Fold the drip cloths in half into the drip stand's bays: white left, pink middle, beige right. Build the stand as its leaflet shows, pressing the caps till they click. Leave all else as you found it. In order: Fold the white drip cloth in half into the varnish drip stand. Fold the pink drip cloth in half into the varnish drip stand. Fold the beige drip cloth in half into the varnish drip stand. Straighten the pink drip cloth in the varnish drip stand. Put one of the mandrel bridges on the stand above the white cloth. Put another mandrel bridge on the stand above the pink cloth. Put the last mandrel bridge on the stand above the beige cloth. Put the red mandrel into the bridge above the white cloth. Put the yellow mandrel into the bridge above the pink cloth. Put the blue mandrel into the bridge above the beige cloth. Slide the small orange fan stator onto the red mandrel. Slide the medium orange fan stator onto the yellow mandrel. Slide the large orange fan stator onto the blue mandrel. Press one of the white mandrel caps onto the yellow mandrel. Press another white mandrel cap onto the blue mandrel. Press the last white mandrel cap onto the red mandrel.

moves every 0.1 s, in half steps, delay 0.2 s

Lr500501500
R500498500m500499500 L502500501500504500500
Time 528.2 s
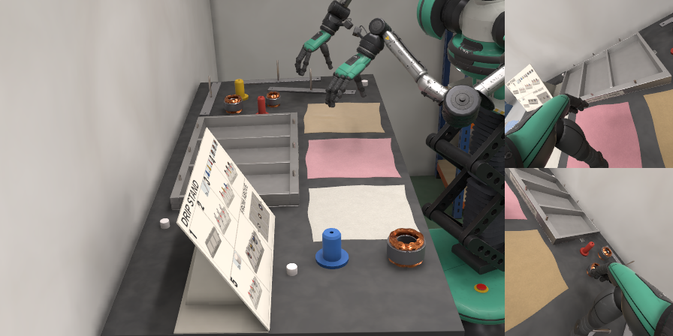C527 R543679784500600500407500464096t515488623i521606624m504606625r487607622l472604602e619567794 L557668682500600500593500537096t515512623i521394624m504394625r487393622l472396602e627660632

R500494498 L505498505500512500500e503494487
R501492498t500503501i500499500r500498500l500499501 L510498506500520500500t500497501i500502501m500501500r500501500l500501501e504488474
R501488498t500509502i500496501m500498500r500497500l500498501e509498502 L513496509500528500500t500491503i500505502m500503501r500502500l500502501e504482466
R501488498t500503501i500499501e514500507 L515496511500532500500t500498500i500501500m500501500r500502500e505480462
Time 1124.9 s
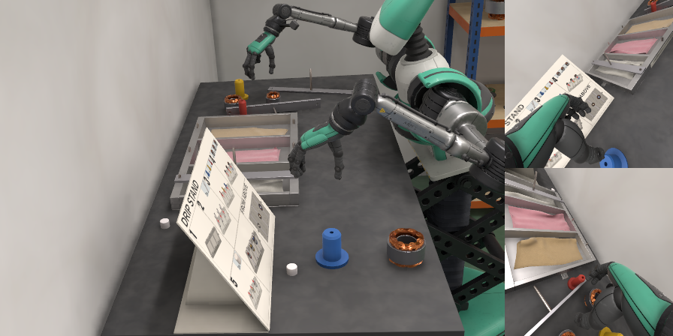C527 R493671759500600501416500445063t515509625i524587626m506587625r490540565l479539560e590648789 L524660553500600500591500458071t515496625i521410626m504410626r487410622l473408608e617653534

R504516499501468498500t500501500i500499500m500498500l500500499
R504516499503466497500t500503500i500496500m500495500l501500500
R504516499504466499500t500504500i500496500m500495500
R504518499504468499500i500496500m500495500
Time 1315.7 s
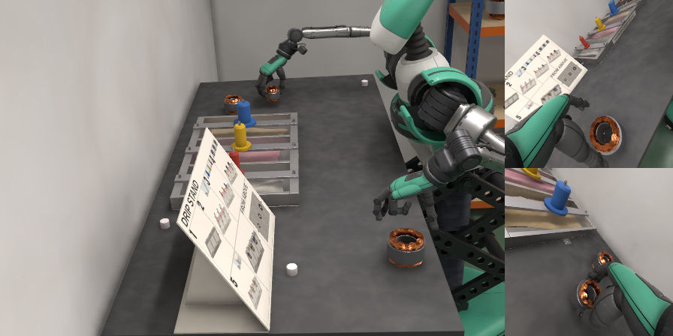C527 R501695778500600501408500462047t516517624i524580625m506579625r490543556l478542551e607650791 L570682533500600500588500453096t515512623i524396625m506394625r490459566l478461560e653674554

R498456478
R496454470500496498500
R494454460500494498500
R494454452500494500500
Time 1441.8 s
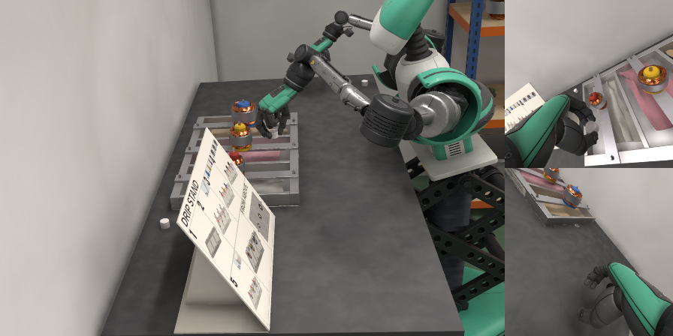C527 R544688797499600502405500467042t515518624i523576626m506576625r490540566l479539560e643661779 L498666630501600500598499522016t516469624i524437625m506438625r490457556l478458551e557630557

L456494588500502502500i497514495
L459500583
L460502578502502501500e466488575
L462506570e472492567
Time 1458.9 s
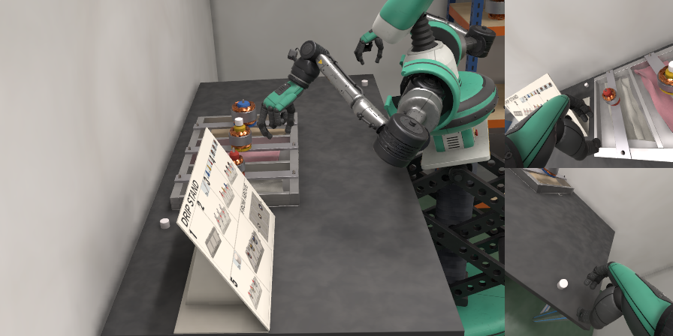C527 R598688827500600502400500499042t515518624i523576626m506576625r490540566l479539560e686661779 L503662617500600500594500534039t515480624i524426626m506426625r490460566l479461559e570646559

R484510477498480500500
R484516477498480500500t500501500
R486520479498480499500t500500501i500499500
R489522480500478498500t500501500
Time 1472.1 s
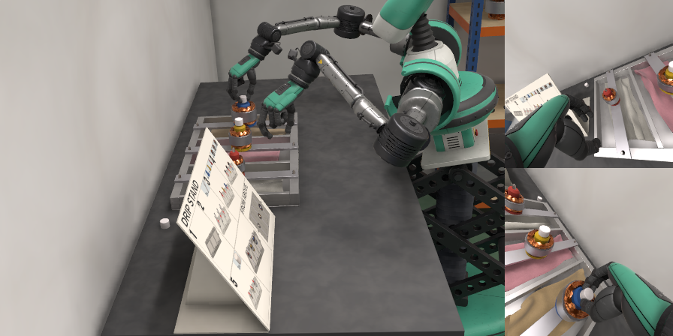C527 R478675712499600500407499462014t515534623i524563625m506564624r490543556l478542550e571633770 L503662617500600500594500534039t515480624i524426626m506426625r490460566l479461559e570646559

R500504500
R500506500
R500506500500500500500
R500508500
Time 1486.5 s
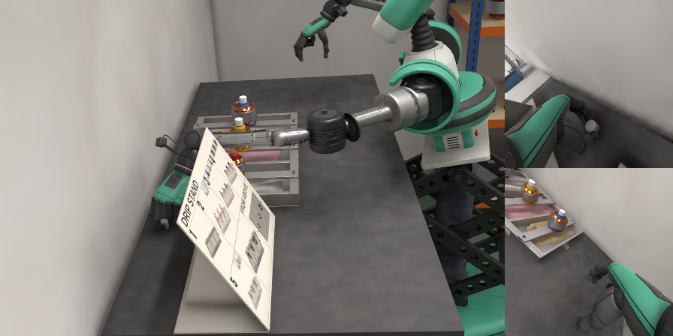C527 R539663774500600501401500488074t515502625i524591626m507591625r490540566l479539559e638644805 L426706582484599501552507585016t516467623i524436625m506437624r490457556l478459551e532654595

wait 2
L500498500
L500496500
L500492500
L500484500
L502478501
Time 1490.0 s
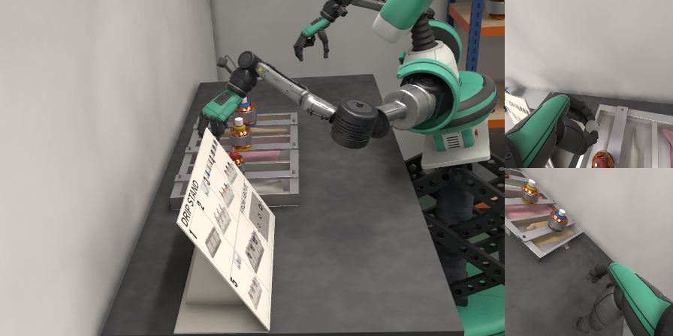C527 R539663774500600501401500488074t515502625i524591626m507591625r490540566l479539559e638643805 L461666620485599507576507564015t517467623i523436625m506438624r489457556l478458551e547642575

L535506508500508500500t502478492i499514496m500508497
L528512505500506498500t502480493i499513496
L524514504500504498500t501483494i499512496m500506498
L519512503
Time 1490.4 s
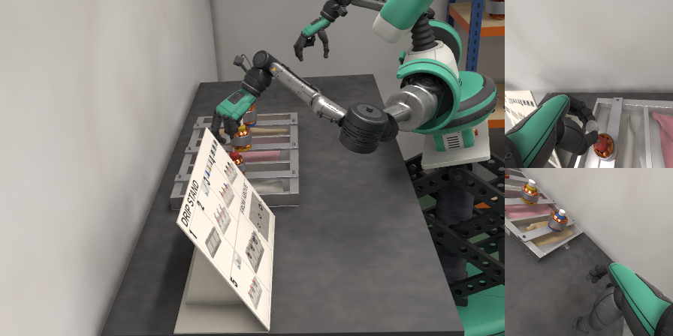C527 R539663774500600501401500488074t515502625i524591626m507591625r490540566l479539559e638643805 L470667622486599508581507558015t517467623i524436625m506438625r489457556l478458551e552643570

L515508502502502500500
L511504501
L506502499500502500500
hold
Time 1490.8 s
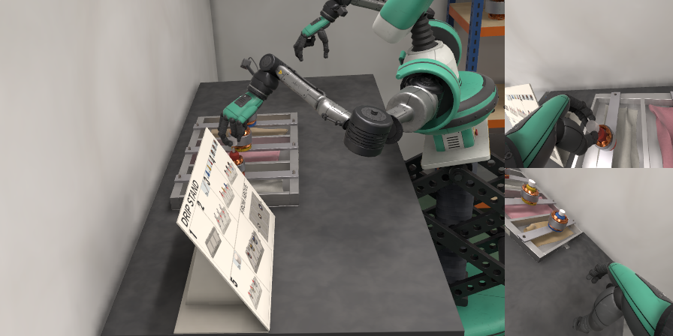C527 R539663774500600501401500488074t515502625i524591626m507591625r490540566l479539559e638643805 L473669623487599509582506557016t516468623i524436625m506437625r489457556l478458551e554644569

L500500500
hold
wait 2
L500500500501500498500
L498502500503500497500
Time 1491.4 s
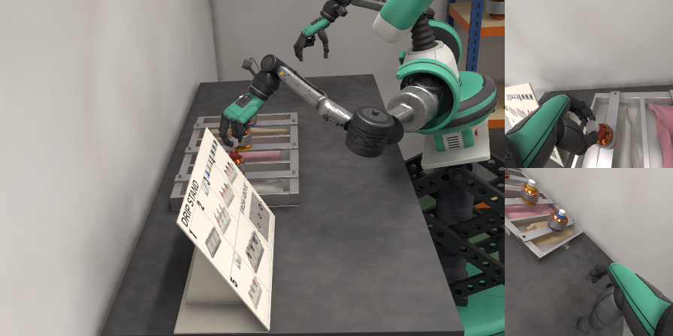C527 R539663774500600501401500488074t515502625i524591626m507591625r490540566l479539559e638643805 L473669622487599509582506556016t516468623i524436625m506437625r489457556l478458551e554644568

L498504499503500497500
L498504499503500497500
L500502498504500499500
L500502500504500499500
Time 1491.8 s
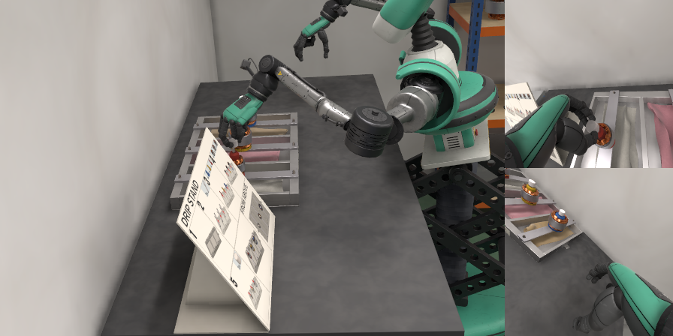C527 R539663774500600501401500488074t515502625i524591626m507591625r490540566l479539559e638643805 L473670622489599511582503557016t516468623i524436625m506437625r489457556l478458551e554644568

L500502500503500497500
L498502499503500497500
hold
L500500500
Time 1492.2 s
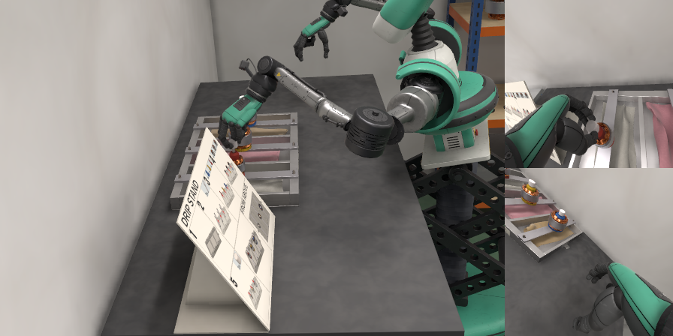C527 R539663774500600501401500488074t515502625i524591626m507591625r490540566l479539559e638643805 L473671622490599513582500557016t516468623i524436625m506437625r489457556l478458551e554644568

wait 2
L500500500
hold
L502502500
L502502500
L500504500
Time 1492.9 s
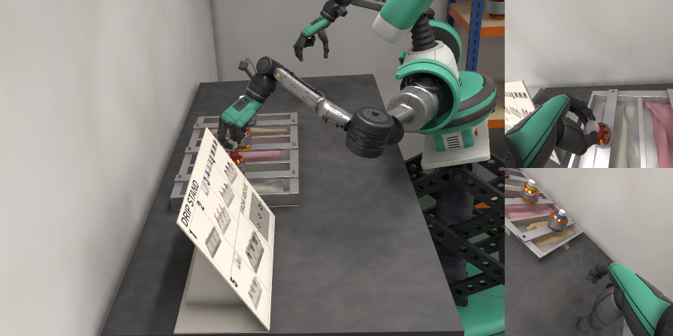C527 R539663774500600501401500488074t515502625i524591626m507591625r490540566l479539559e638643805 L473671622491599514582500557016t516468623i524436625m506437625r489457556l478458551e554645568

L500504500
L500504500
L500504500
L500504500
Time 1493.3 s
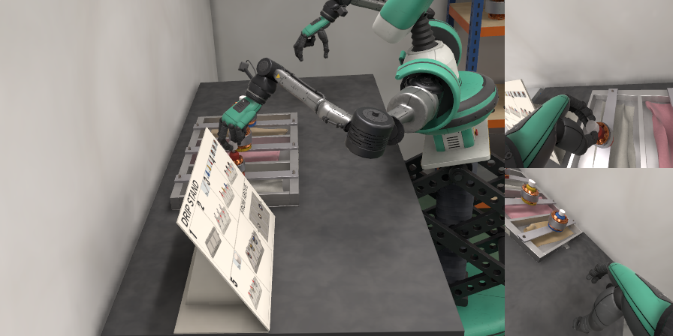C527 R539663774500600501401500488074t515502625i524591626m507591625r490540566l479539559e638643805 L473672622491599514582500557016t516468623i524436625m506437625r489457556l478458551e554645568

L502504500
L500506500
L500506500
L500504500
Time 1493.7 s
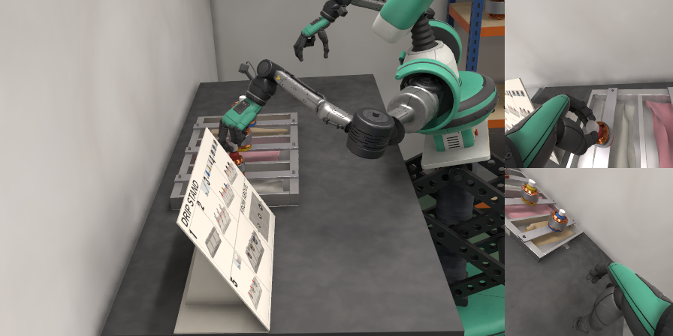C527 R539663774500600501401500488074t515502625i524591626m507591625r490540566l479539559e638643805 L473673622491599514582500557016t516468623i524436625m506437625r489457556l478458551e555645568

L500506500
L500506500
L500506500t503481494m500507497
L500506500t503478492i497513496m500509496
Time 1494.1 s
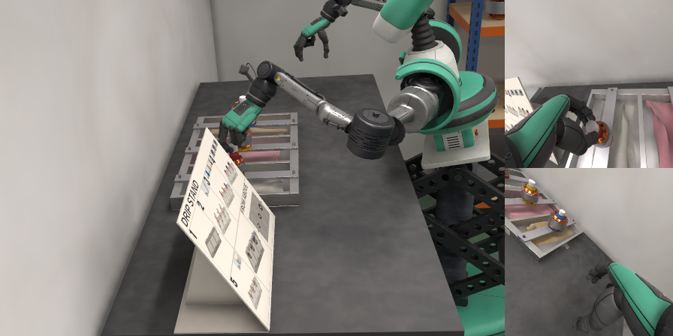C527 R539663774500600501401500488074t515502625i524591626m507591625r490540566l479539559e638643805 L473674622490599514582500557016t516468623i524437625m506438625r489457556l478458551e555645568

L500508500t504475490i497514495m499509496
Lt504474489i497515495m499510496
L500510498i498515495
L500512498
hold
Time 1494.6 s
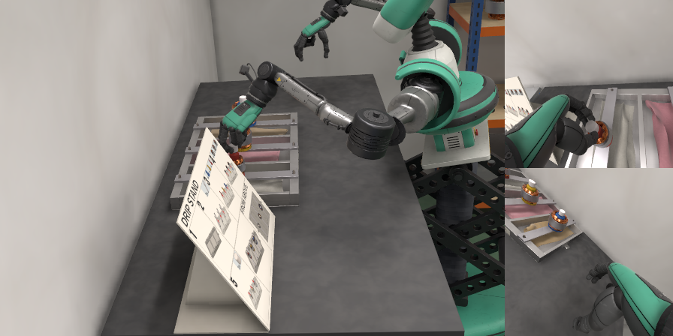C527 R539663774500600501401500488074t515502625i524591626m507591625r490540566l479539559e638643805 L473674623490599514582500557015t516468623i523437625m506438624r489457556l478458551e555645568

L500514498
L498502499500500500500t503475490
L498500499500500498500
hold
hold
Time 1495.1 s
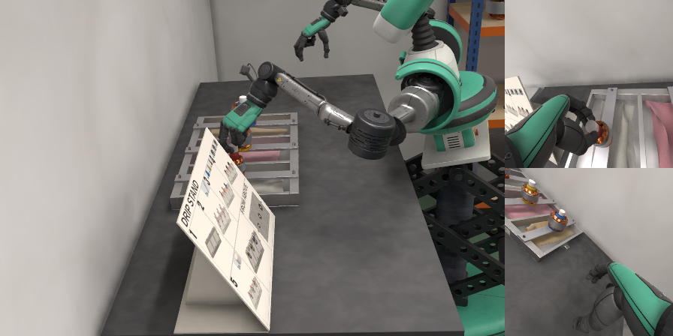C527 R539663774500600501401500488074t515502625i524591626m507591625r490540566l479539559e638643805 L473674622490598514583501556015t516468623i523437625m506438624r489457556l478458551e555645568

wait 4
L500500500
L500498500
hold
L500496500t502482493i498512496m500506497
Lt502482494i498511497m500506498
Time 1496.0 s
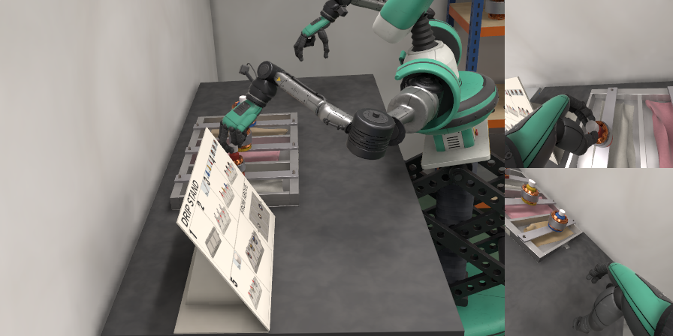C527 R539663774500600501401500488074t515502625i524591626m507591625r490540566l479539559e638643805 L473674622490599514583500556015t516468623i523437625m506438625r489457556l478458551e555645568

hold
L500496500t503479493i498512496m500507497
Lt502482493i499511496m500506497
Lt503479492i499512496m500507497
Lt503476490i498514495m500508496
Lt503474489i498515495m500509496
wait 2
L500498500
L500500500t502480493i498511496m500507497
Lt501493498i499504499m500503499
Lt500501500i500499500m500499500
Lt500501500i500499500m500499500
L500500500t500501500i500498500m500498500
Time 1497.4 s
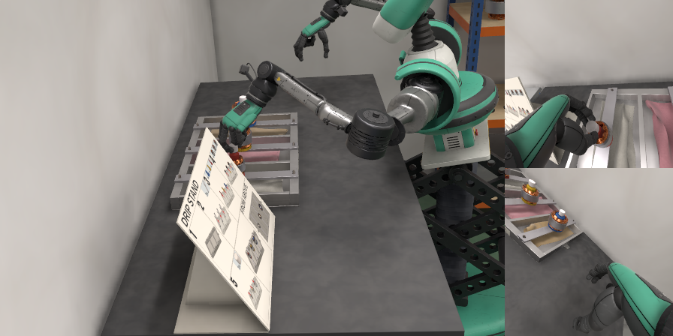C527 R539663774500600501401500488074t515502625i524591626m507591625r490540566l479539559e638643805 L473674622490599514582500557018t516469624i524436625m506438625r489457556l478458551e555645568

Lt500501500i500498500m500497500
Lt500503500i500497500m500496500
hold
Lr500501501l500501501
Lt500501500r500501502
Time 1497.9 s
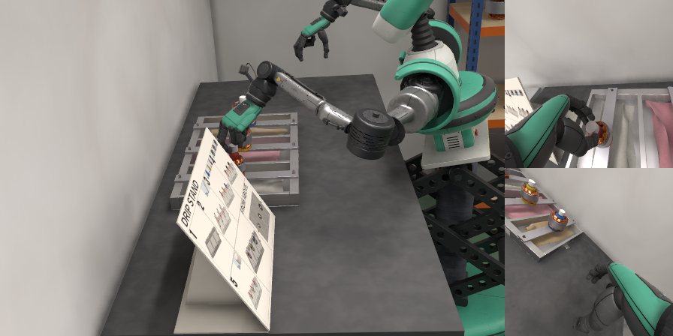C527 R539663774500600501401500488074t515502625i524591626m507591625r490540566l479539559e638643805 L473674622490599514583500556026t516473624i524432625m506433625r490457556l478458551e555645568

Lt499503500i500498500m500497500r500502506l501502505
Lt499506500i500495500m500494500r500501504l501501504
Lr500501507l501501506
hold
Lt500503500i500498500m500498500r500501503l501501503
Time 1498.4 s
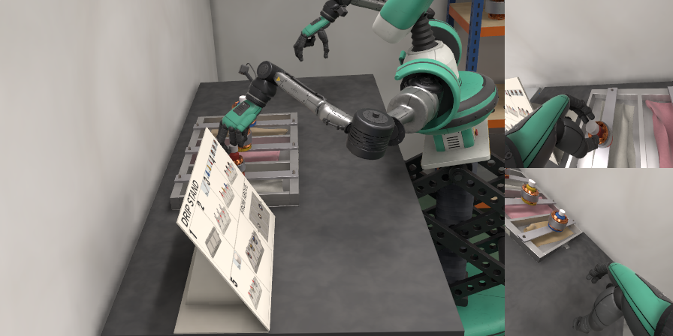C527 R539663774500600501401500488074t515502625i524591626m507591625r490540566l479539559e638643805 L473674622490599514583500556034t515477624i524429625m506428625r490459561l478460555e555645568

Lt500503500i500497500m500498500r500500502
L500498500i500498500l500500501
Lr500500501
hold
hold
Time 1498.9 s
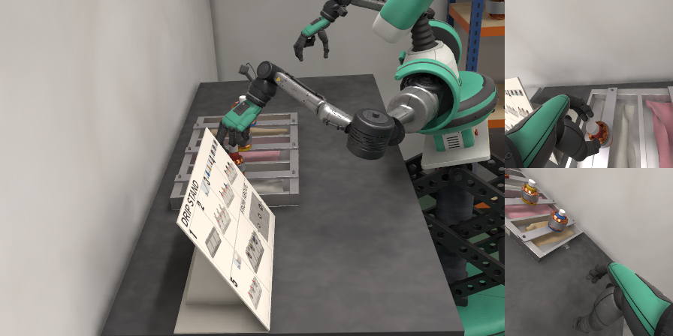C527 R539663774500600501401500488074t515502625i524591626m507591625r490540566l479539559e638643805 L473674622490599514583500557042t515481624i524425625m507425625r490460566l478461560e555645568

L502494500
Rt500499500i500502500m499502500 L502488500t500501500i500499500m500499500
L500476500
Rt500498500i500502500m500503500 L500466502t500503500i500497500m500497500
L504456501500502498500
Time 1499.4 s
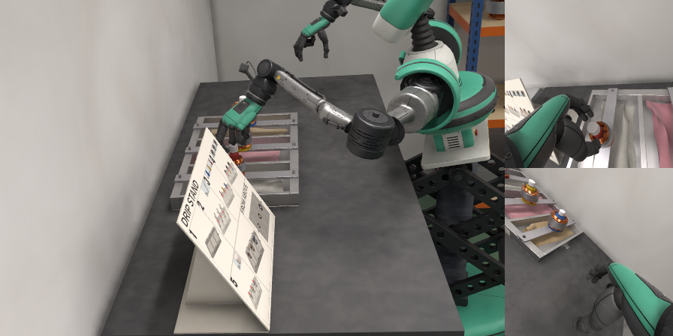C527 R539663774500600501401500488076t515501625i524593626m506592625r490540566l479539559e638643805 L473671622490599514582500557043t515482624i524424625m507424625r490460566l478461560e554645568

Rt500498500i500502500m500502500 L510452498497506497500t500503500i500497500m500498500
L528462487490514494500t500504500i500496500m500497500
Rt500498500i500502500m500502500 L546478478483522492500t500503500i500498500
L556488469481526490500t501505500i500495500m500495500
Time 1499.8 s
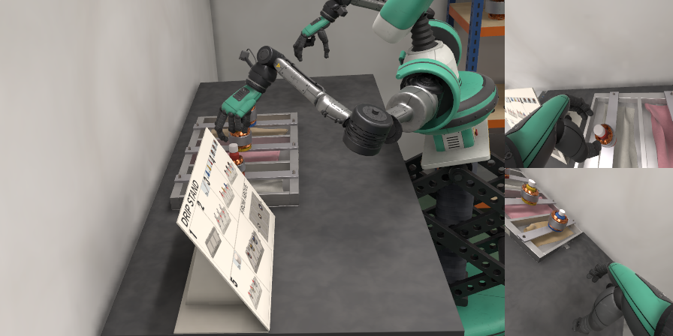C527 R539663774500600501401500488080t515499625i524594626m506595625r490540566l479539559e638643805 L474663622493599512584500554049t515485624i524421625m507422625r490460566l478461560e553643569

Rt500498500i500502500m500502500 L559492464483526490500t501502500i500498500m500498500
L559496458490524494500t500506500i500494500m500494500
Rt500498500i500502500m500502500 L558498454495520497500t500502500i500498500m500498500
L555500451500518498500t500507500i500494500m500493500
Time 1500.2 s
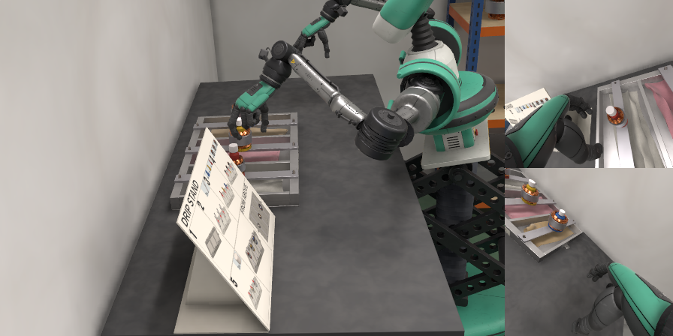C527 R539663774500600501401500488085t514497625i524597626m506597625r490540566l479539559e638643805 L487661615500600500593500537057t515489624i524417625m507417625r490460566l478461560e560644564

Rt501498500i500502500m500502500 L553500447500518500500t500502500i500499500m500498500
L550500444500518500500t500507500i500494500m500494500
Rt500498500i500502500m500502500 L549498442500518498500t500502500i500498500m500498500e575528479
Rm500502500 L547500442501516498500t500507500i500493500m500493500e571534486
